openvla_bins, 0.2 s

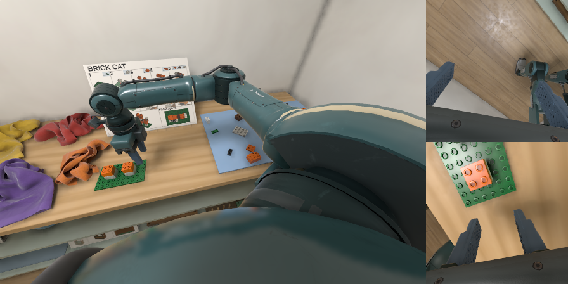R -248 44 488, 0 68 73, -11 -72 68, 46. L -550 299 44, 0 69 72, 72 -50 48, 110. Base. Head -44 46. Camera 464, 0 -69 -72

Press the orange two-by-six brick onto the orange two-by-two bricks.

164 119 137 128 139 141 107 128 128 128 128 128 128 255 128 128 128 128 128
